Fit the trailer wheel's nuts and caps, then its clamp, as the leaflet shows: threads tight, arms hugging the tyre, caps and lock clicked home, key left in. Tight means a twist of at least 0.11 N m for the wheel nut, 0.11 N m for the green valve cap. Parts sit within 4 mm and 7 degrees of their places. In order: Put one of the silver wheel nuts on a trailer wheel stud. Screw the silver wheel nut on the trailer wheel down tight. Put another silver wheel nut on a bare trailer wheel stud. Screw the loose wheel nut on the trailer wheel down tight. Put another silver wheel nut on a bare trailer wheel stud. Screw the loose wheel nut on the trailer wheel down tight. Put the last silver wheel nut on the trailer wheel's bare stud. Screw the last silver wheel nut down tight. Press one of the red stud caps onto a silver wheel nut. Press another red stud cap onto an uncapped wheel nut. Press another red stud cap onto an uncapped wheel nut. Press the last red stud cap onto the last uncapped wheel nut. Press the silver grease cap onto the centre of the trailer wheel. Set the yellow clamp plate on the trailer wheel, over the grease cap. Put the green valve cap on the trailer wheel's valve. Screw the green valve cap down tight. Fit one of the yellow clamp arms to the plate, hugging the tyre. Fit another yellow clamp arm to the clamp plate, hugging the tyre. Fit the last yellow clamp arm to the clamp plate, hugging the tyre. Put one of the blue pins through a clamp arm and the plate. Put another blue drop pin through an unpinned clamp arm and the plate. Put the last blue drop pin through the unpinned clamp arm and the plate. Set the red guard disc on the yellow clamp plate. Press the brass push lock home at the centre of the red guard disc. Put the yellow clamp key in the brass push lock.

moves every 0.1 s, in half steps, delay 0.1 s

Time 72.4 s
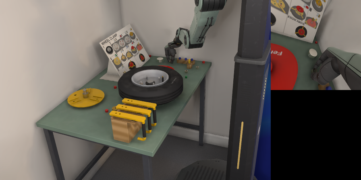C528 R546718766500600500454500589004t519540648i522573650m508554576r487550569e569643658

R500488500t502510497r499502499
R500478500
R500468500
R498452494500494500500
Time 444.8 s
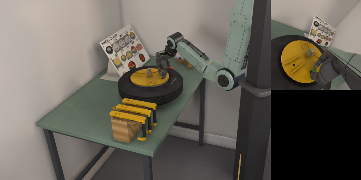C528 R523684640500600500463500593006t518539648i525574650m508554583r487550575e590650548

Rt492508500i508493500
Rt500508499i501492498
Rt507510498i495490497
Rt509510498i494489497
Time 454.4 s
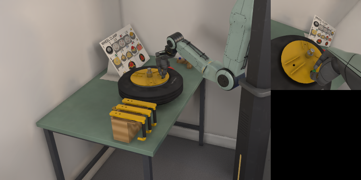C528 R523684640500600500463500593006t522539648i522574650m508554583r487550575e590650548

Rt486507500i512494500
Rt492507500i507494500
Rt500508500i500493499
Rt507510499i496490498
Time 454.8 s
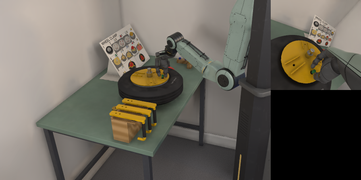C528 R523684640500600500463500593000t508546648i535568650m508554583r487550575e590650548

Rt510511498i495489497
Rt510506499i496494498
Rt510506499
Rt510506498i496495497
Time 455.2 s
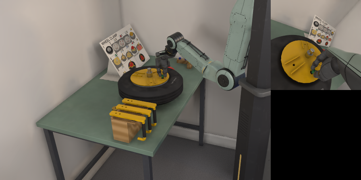C528 R523684639500600500463500593000t510548648i531564650m508554583r487550575e590650548

Rt510508497i496494497
Rt511509497i496493497
Rt511510497i496492497
Rt510511496i496491496
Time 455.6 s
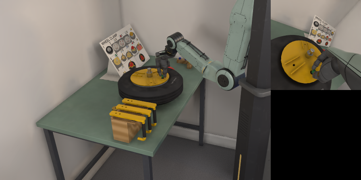C528 R523684640500600500463500593000t514544649i527567650m508554583r487550575e590650548

Rt509512496
hold
Rt503499499i499502500
Rt502496499i499505500
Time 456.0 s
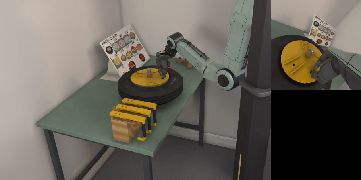C528 R523684640500600500463500593000t521543649i521570650m508554583r487550575e590650548

hold
R500500500t496498500i503503500
Rt490501500i509499500
Rt486505500i512495500
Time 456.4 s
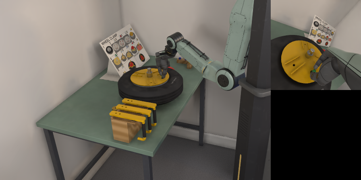C528 R523684640500600500463500593005t522539648i522574650m508554583r487550575e590650548

Rt489507500i511494500
Rt497508500i504493500
Rt505509499i498491498
Rt509510499i494489497
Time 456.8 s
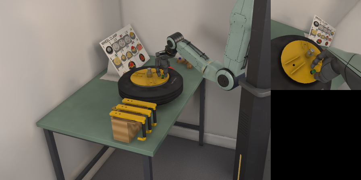C528 R523684640500600500463500593000t508547648i535567650m508554583r487550575e590650548

Rt510507499i495493498
hold
Rt510506498i497494497
Rt510507498i496494497
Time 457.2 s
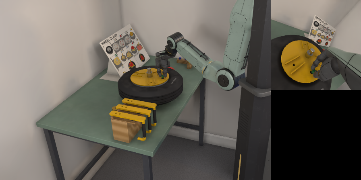C528 R523684639500600500463500593000t511547649i531565650m508554583r487550575e590650548

Rt510508497i495494497
Rt510509497i495493497
Rt510511496i496491496
Rt509512496
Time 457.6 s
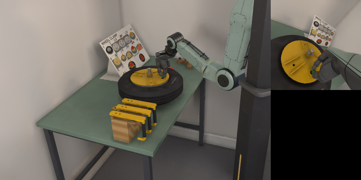C528 R523684640500600500463500593000t516544649i526568650m508554583r487550575e590650548

Rt508512496
Rt504500499i499501500
Rt503497499i499504500
Rt503496500i499505500
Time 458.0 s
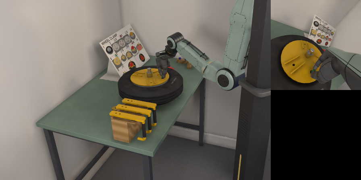C528 R523684640500600500463500593001t521542649i522570650m508554583r487550575e590650548

Rt499497500i501503500
Rt492499500i507501500
Rt486504500i511497500
Rt486507500i511494500
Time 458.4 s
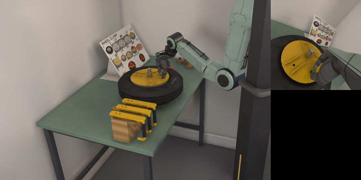C528 R523684640500600500463500593006t520539648i524574650m508554583r487550575e590650548

Rt493508500i506493500
Rt502509499i500491498
Rt508510498i495489497
Rt509510498i494490497
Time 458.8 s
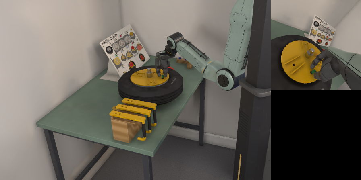C528 R523684640500600500463500593000t509548648i534564649m508554583r487550575e590650548

Rt510506499i496495498
hold
Rt511506498i497494497
Rt511507497i496494497
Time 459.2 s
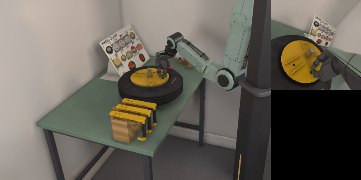C528 R523684640500600500463500593000t511547649i530565650m508554583r487550575e590650548

Rt511509497i495493497
Rt510510497i495492497
Rt510511496
Rt509512496
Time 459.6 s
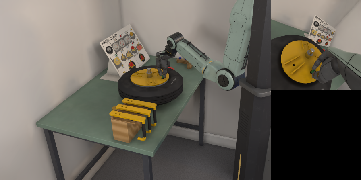C528 R523684640500600500463500593000t517543649i525569650m508554583r487550575e590650548

hold
Rt503499500i498502500
Rt502496500i498505500
Rt501496499
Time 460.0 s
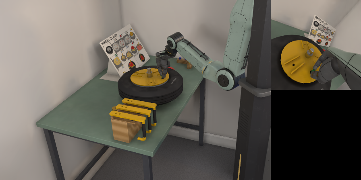C528 R523684640500600500463500593001t522542649i522570650m508554583r487550575e590650548

Rt495498499i505503499
Rt488502500i510499500
Rt486506500i512495500
Rt491507500i509493500
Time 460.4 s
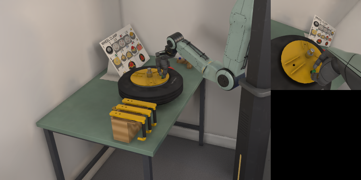C528 R523684640500600500463500593004t514540648i529573650m508554583r487550575e590650548

Rt498508499i502492499
Rt506510499i497491498
Rt509510498i494489497
Rt510507499i496494498
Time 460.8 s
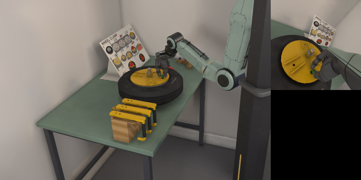C528 R523684640500600500463500593000t510548648i533564649m508554583r487550575e590650548

hold
Rt510506499i497494498
Rt511507498i496494497
Rt511508497i495493497
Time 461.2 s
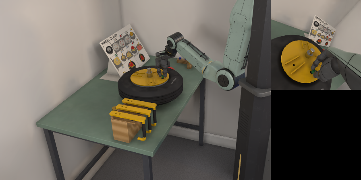C528 R523684640500600500463500593000t512546649i530566650m508554583r487550575e590650548

Rt511509496i495493496
Rt511510496i496491496
Ri497490496
Rt508512496
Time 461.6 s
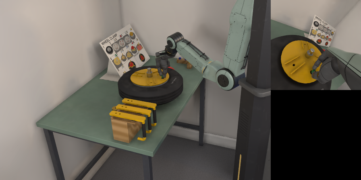C528 R523684640500600500463500593000t518543649i524569650m508554583r487550575e590650548

Rt503500500i499501500
Rt502497499i500504500
Rt501496500i499505500
Rt497497500i502503500
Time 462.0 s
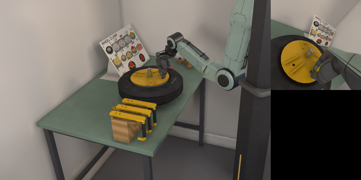C528 R523684640500600500463500593003t523541648i521572650m508554583r487550575e590650548

Rt491500500i508500500
Rt486504500i512496500
Rt488507500i511494500
Rt495508500i505493500
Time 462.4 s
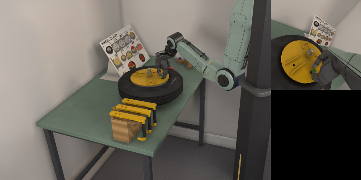C528 R523684640500600500463500593004t514540648i530573650m508554583r487550575e590650548

Rt503509499i498491498
Rt508511498i494489497
Rt510507499i495493498
Rt510506499
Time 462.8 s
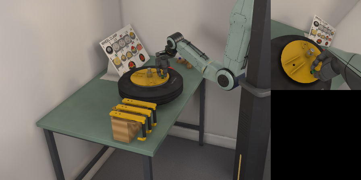C528 R523684640500600500463500593000t510548648i532564650m508554583r487550575e590650548

hold
Rt510507498i497494497
Rt510508497i496493496
Rt511509496i495493496
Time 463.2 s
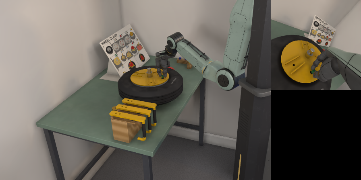C528 R523684640500600500463500593000t513546649i530566650m508554583r487550575e590650548

Ri495492496
Rt510511496
Rt509512496i498490497
Rt506500500i498501501
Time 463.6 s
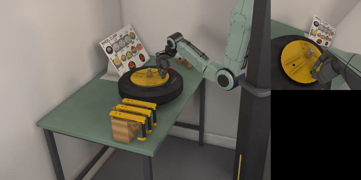C528 R523684640500600500463500593000t518543648i523569650m508554583r487550575e590650548

Rt505498500i498503500
Rt504496500i499505500
Rt500497499i501504499
Rt493498500i506502500
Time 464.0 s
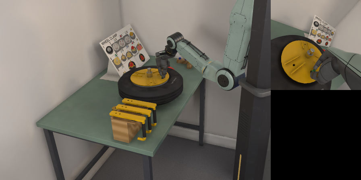C528 R523684640500600500463500593004t523540648i521573650m508554583r487550575e590650548

Rt488503500i511498500
Rt486506500i512494500
Rt492508500i508493500
Rt500508499i501492499
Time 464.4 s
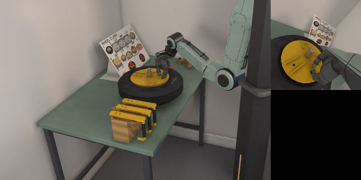C528 R523684640500600500463500593000t509543648i534570650m508554583r487550575e590650548

Rt507510499i495490498
Rt509510498i494489497
Rt510506499i496494498
hold
